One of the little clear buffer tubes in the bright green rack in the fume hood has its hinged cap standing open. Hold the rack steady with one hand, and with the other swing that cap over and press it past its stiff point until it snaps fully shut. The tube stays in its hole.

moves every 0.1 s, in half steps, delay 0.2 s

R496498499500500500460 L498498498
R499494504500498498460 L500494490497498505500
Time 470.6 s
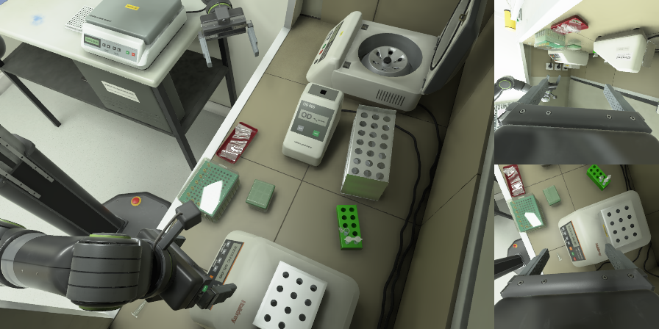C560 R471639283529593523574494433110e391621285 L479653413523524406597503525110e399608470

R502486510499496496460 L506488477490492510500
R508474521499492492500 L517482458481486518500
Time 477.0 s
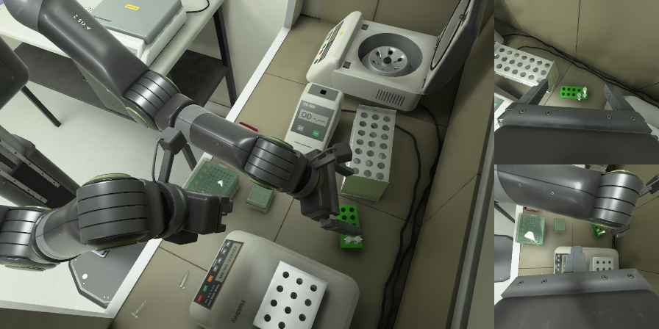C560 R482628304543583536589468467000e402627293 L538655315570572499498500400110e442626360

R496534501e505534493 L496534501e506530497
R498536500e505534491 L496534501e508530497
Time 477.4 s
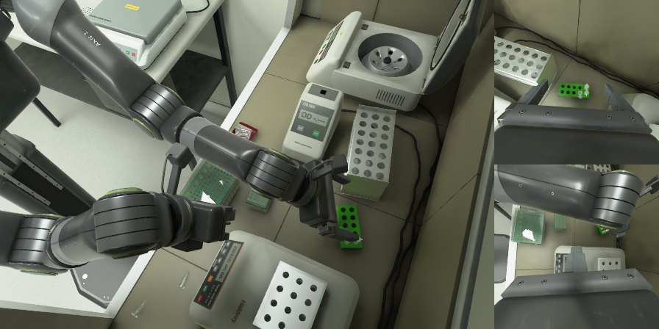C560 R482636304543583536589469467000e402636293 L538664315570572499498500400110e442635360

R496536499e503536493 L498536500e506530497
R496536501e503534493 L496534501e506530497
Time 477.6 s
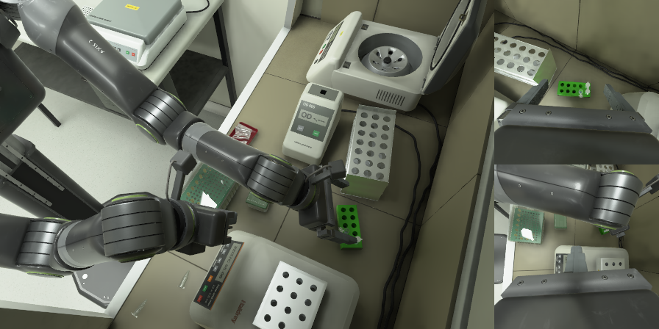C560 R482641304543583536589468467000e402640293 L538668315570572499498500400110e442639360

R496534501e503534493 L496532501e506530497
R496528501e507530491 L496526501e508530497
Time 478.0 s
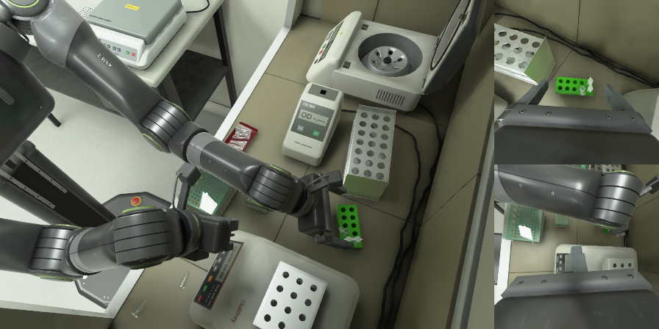C560 R482649304543583536589469467000e402649293 L538676315570572499498500400110e442648360

hold
L496498501
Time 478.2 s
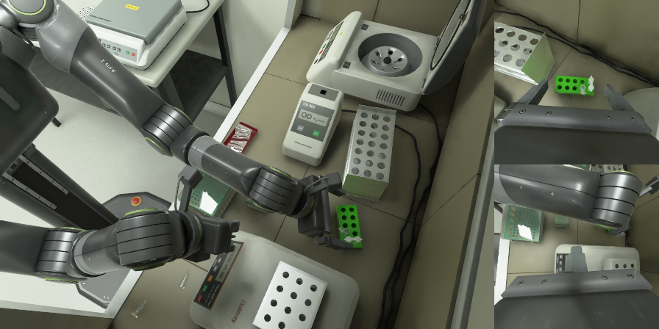C560 R482651304543583536589469467000e402652292 L538678315570572499498500400110e443651360

hold
hold
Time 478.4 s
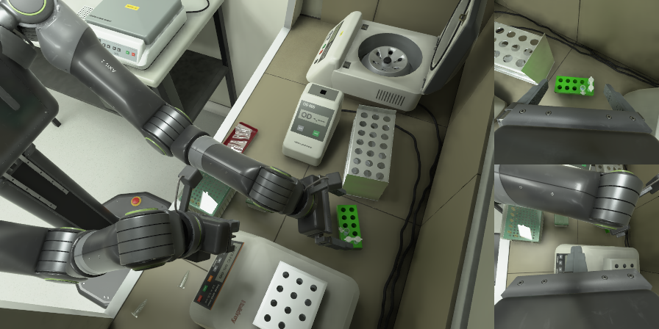C560 R482650304543583536589469467000e403652292 L538677315570572499498500400110e443651360

L502518502
L509538505
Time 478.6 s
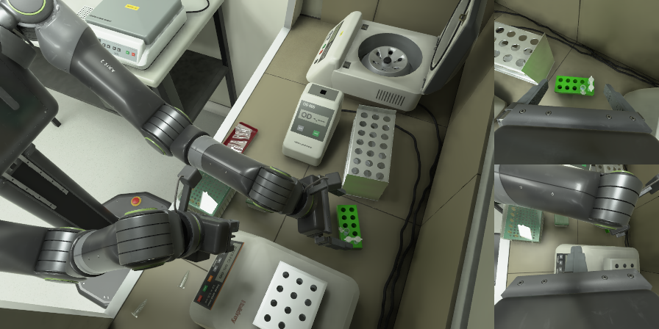C560 R482650304543583536589468467000e402652292 L538678315570572499498500400110e443651360

L509544505
L504540501500502500500
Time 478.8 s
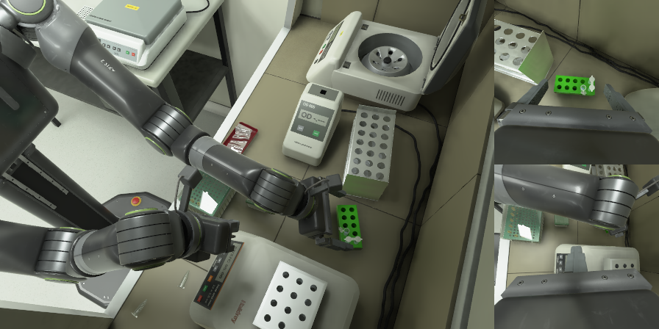C560 R482651304543583536589468467000e402652292 L539681315570572499498500400110e443651360

L502532502
L504526501
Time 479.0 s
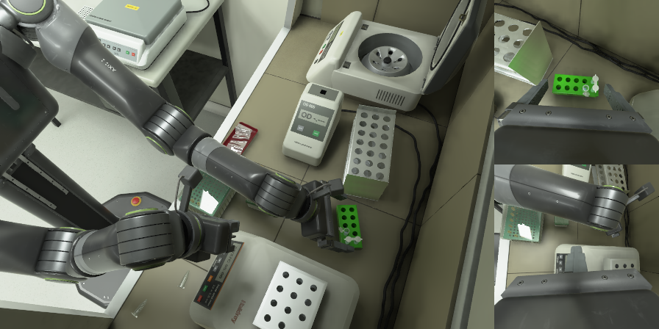C560 R482651304543583536589469467000e402652292 L540686315569572499498500400110e443651361

L504518501
L504512501
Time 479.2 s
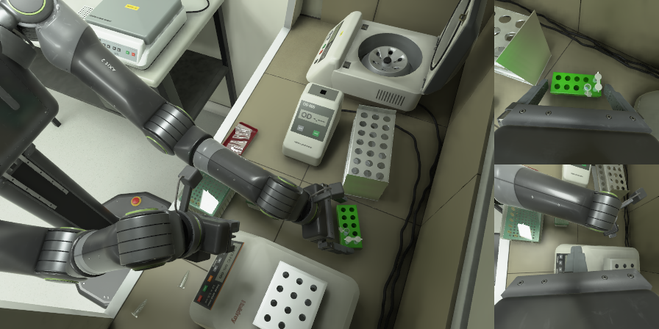C560 R482651304543583536589468466000e402652292 L541690315569572498498500400110e443651361

hold
hold
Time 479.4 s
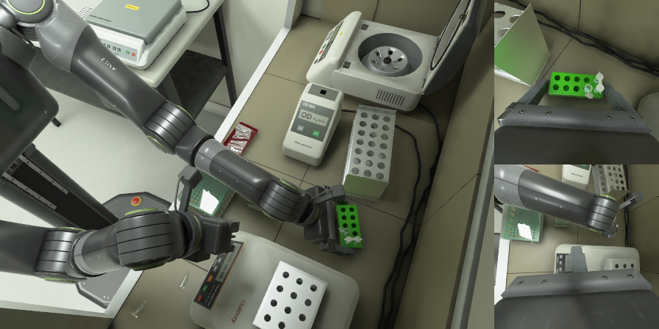C560 R482651304543583536589468466000e402652292 L542692315569572499498500400110e444650360

hold
L496498501500500500460
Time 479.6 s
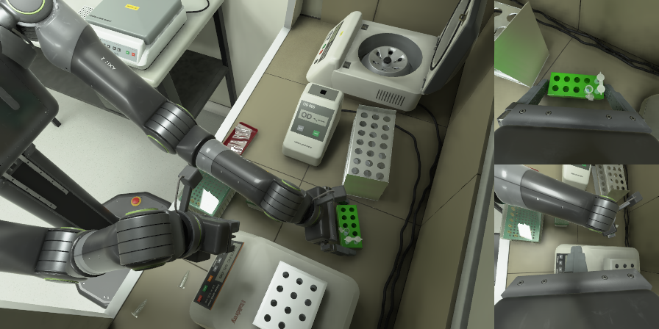C560 R482651304543583536589468466000e402652292 L542692315569572498498500400110e445649360

L496498501500500500460
L496496501500500500460
hold
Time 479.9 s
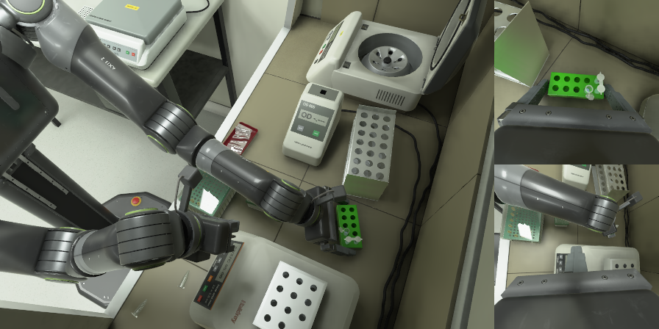C560 R482651304543583536589468467000e402652292 L542692315569572498498500400110e445649360

hold
L496496501500500500460
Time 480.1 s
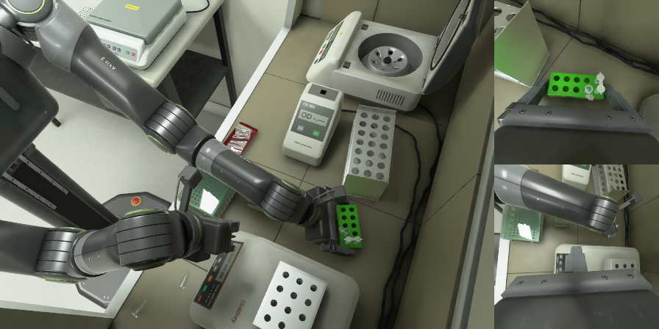C560 R482651304543583536589469467000e402652292 L542692315569572498498500400110e445649360

L496496501500500500490
L496496503500500500490
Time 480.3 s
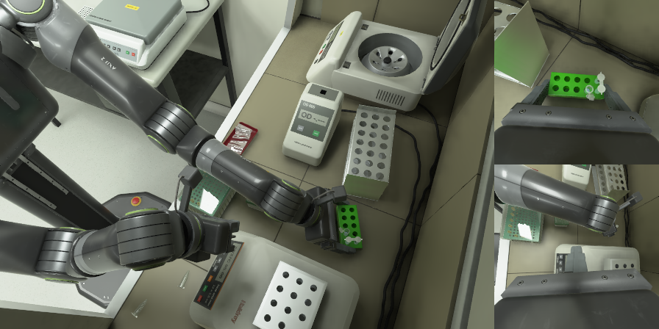C560 R482651304543583536589469467000e402652292 L542692315569572498498500400100e445649360

L496496503500500498490
hold
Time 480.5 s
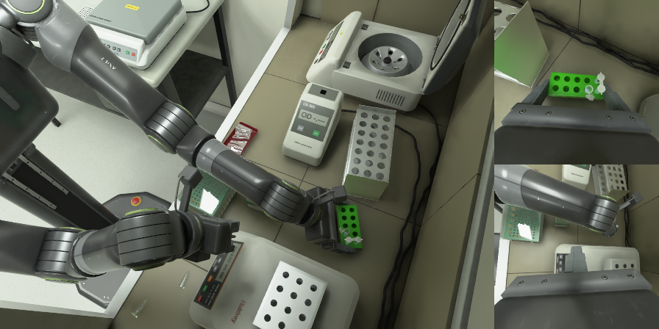C560 R482651304543583536589469467000e402652292 L543692315569572498498500400100e445648360

L494498501500500500500
hold
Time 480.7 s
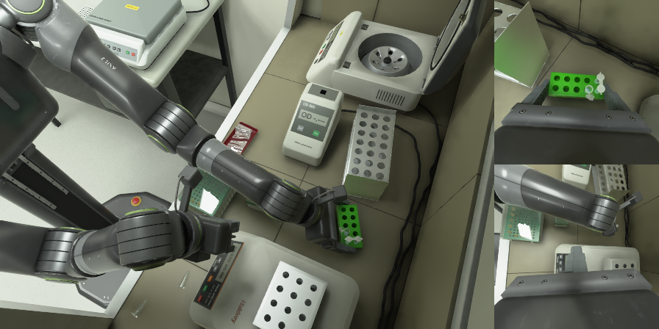C560 R482651304543583536589469467000e402652292 L543692315569572498498500400100e445649360

hold
hold
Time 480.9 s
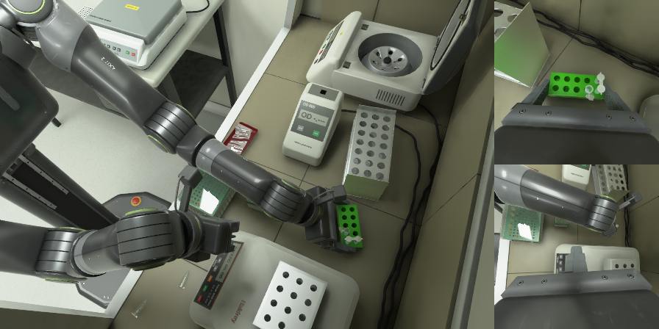C560 R482651304543583536589468467000e402652292 L543692315569572498498500400100e445649360

hold
L496496501
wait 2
R498498500 L494478501
R498496500 L494458501
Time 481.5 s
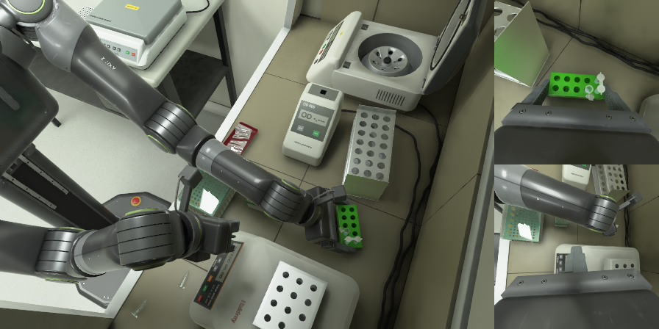C560 R482651304543583536589469467000e402652292 L542692315569572498498500400100e445649360

R500494502500498500500 L493438497500504500500
R501492504 L490424492500510500500
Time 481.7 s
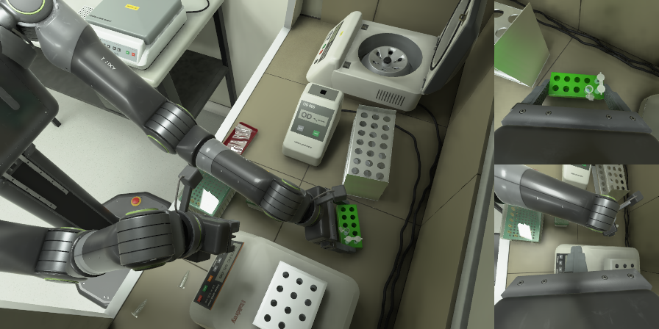C560 R482651304543583536589469467000e402652292 L542691315569572498498500400100e445649360

R503492506 L483420485500518500500
R503490506498498500500 L476426480498526500500
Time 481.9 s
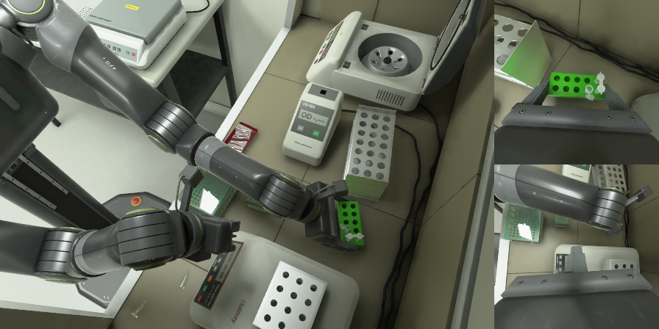C560 R483650304542583536589469467000e403651292 L542684315569572497496500400100e445649361

R503488508 L471446487498532500500
R505488507500498500500 L469466497500534500500
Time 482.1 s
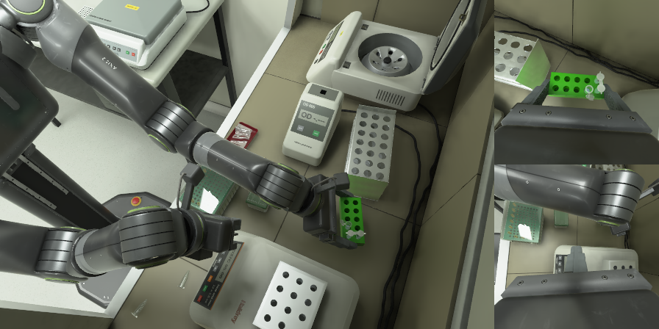C560 R483649304542583536589469467000e403650292 L541675313569572493490500401100e445650361

R508486509500498500500 L465478510502534500500
R505484507500496500500 L463482519502534498500
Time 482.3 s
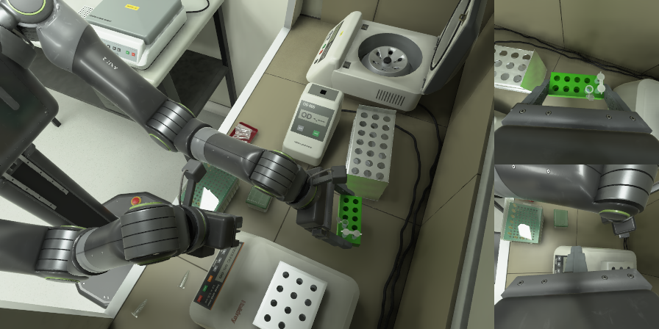C560 R484648305542584536590469468000e404649292 L538669311567572484478499403100e445651363

R506480509500494502500 L460484517500534500500
R508478509 L460484513500534500500
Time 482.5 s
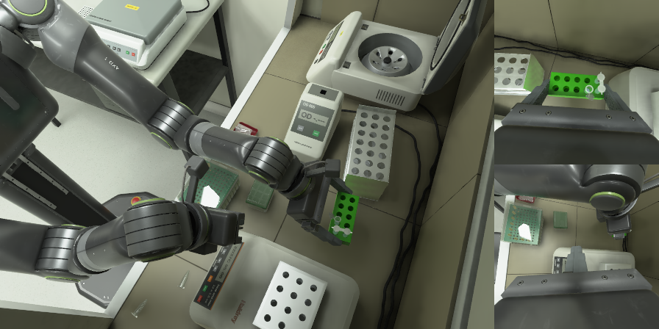C560 R485647306541584536590469469000e406647292 L534667312565572476465500406100e444654367

R508478509500494502500 L458486513500536500500
R506478511501492504500 L454486514498534500500
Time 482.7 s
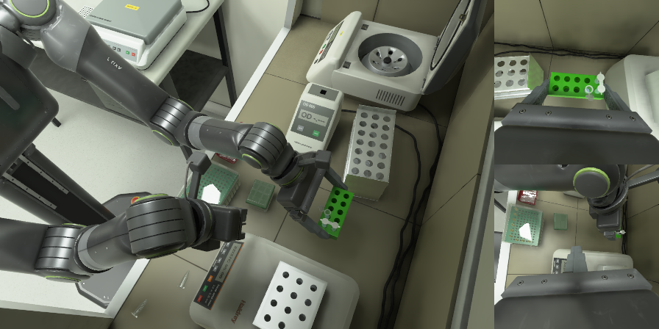C560 R486645307540584537591470471000e407645291 L530665315561572467453500412100e443658372

R504478513503490506500 L452484514498534502500
R503480518505488505500 L450484517500534500500
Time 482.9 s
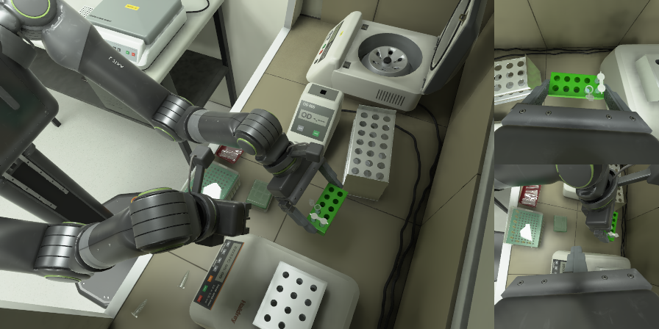C560 R487643308538584538592471473000e409642291 L525663316556572459441500419100e442660376

R501482520507488507500 L448484519500534500500
R498484525508486509500 L447486519500536500500
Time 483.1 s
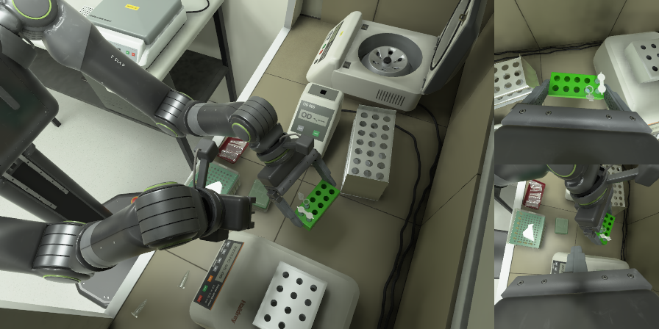C560 R488641310535585540593473476000e411639290 L520662318550572452431500428100e442662381

R495486529512482508500 L444486518500536500500
R493488532514480510500 L444486518500534502500
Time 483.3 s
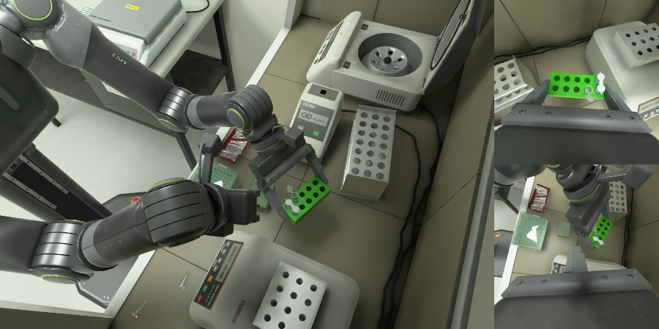C560 R489639312531585544595476480000e412635289 L515660320544572446422500437100e442663386

R490490534517480513500 L442484518500534502500
R488492537520478513500 L442486518500534500500
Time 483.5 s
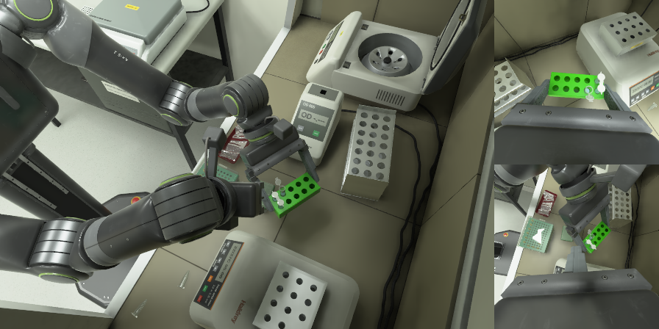C560 R489637316524584549597480486000e414632289 L509659322536572440414501449100e442664390

R486492537522480512500 L441486520500534500500
R486492535522482512500 L443486520500532502500
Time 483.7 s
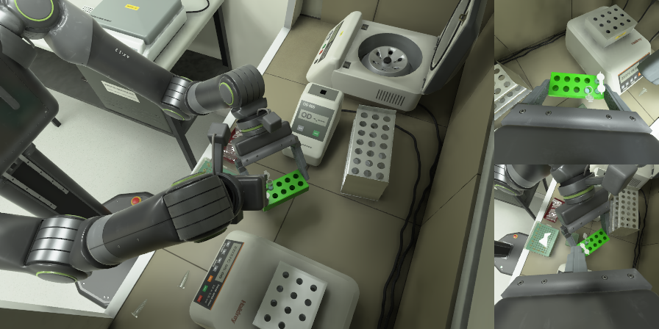C560 R488636320516582556599486492000e416628289 L503657324528572436408500460100e443664395

R485492533520482511500 L456490516500526502500
R485494529520484511500 L471492509500516500500
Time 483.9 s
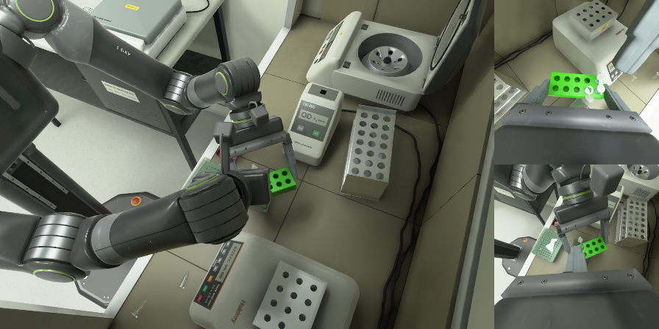C560 R487636324507577563600491500000e417625288 L496656327519572433404501473100e443664399

R486496523518486509500 L484494503500508500500
R489498516513490506500
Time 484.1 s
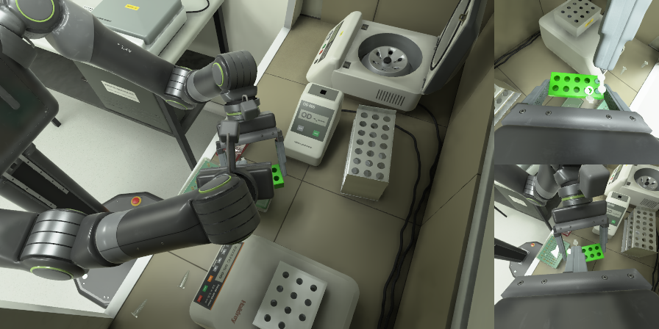C560 R486635328499572569600496506000e418622289 L491655329512572432401500483100e443663402

R491498508507494503500
R492498503
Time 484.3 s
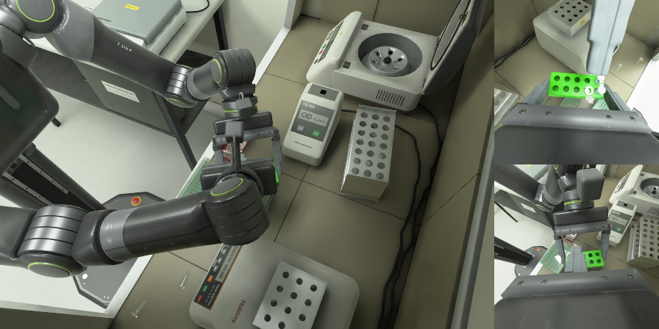C560 R485635331492567574599499511000e419619289 L490654329510572431401501487100e443663403

L496498501
hold
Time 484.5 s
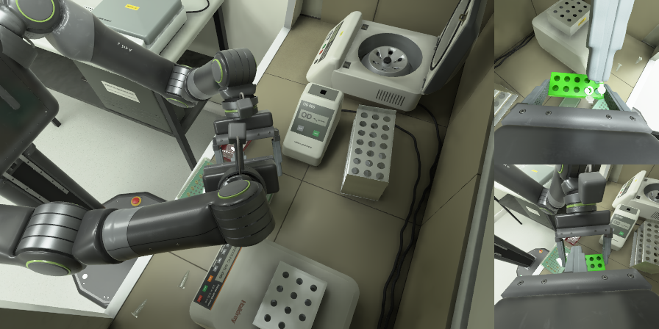C560 R485635332489564576599500514000e419617289 L490654329509572431401500487100e443663403

hold
hold
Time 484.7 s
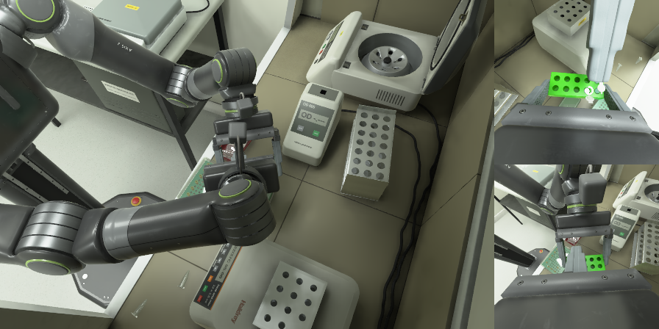C560 R485635332489564576599500514000e419617289 L490654329509572431401500487100e443663403

R492498499 L498500498
L499500496
